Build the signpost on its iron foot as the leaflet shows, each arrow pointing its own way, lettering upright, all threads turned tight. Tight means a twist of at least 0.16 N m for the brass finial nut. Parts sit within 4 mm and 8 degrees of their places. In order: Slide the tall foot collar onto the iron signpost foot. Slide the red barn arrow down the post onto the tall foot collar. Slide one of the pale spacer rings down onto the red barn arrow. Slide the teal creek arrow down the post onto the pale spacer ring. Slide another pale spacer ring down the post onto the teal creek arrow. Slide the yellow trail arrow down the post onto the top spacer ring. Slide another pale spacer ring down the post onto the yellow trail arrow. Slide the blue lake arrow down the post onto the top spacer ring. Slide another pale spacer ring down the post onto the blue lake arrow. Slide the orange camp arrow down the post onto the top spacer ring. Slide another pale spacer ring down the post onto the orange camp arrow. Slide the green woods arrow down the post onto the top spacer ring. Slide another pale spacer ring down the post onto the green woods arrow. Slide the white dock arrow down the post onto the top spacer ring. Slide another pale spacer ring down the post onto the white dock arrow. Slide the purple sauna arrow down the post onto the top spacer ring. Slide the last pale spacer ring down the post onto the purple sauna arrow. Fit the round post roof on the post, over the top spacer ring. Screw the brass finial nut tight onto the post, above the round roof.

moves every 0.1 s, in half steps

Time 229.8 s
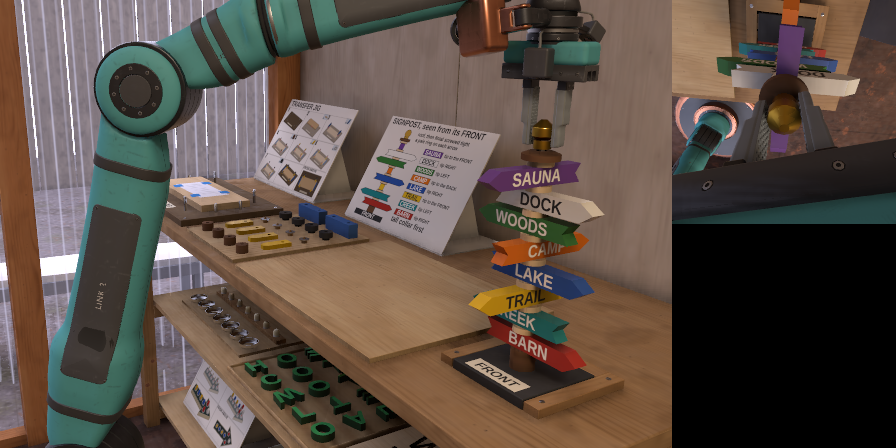C515 R568535479500600500576500435029

R496498496500574500500
hold
hold
hold
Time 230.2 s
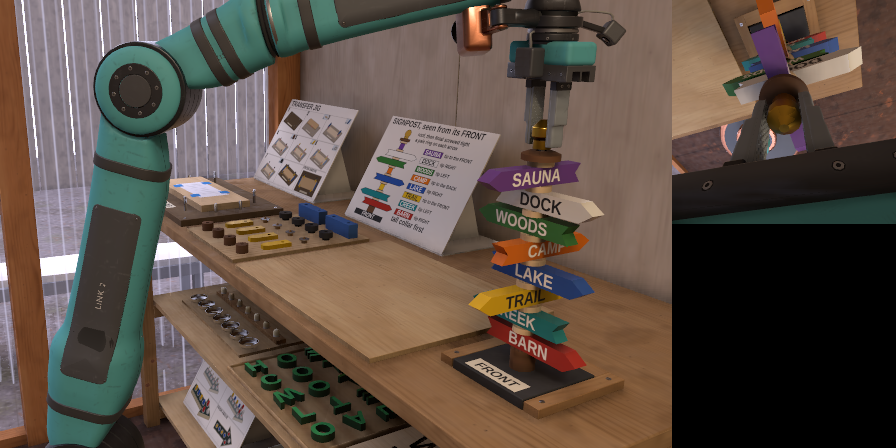C515 R568535479500600500543500410029

hold
R495498497500502500517
hold
hold
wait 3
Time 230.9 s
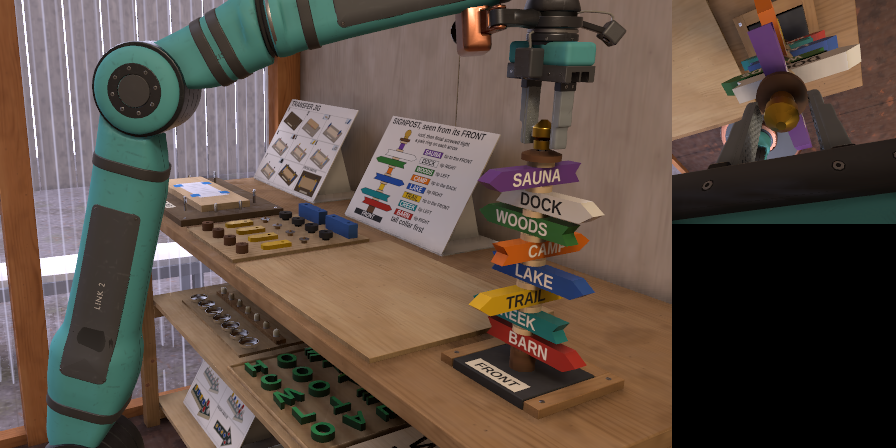C515 R567535478500600500542500409046

R497496501500476500500
R497496501500432500500
R497496501500392500500
R497498501498368499500
